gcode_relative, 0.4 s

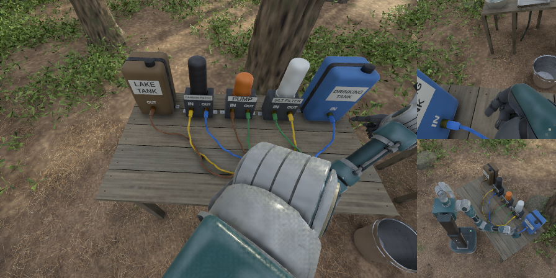R -121 -721 981, 58 -43 -69, -80 -47 -37, 32, tips 15 14 124, 15 79 125, 7 43 75, -10 41 66, -21 40 59. Base. Head -53 56. Camera 91 -62 1461, 34 -44 -83, -80 -60 0

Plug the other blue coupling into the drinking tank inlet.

G91 G1 X-7.0 Y10.3 Z8.2 A0.0 B0.0 C0.0 S32.1
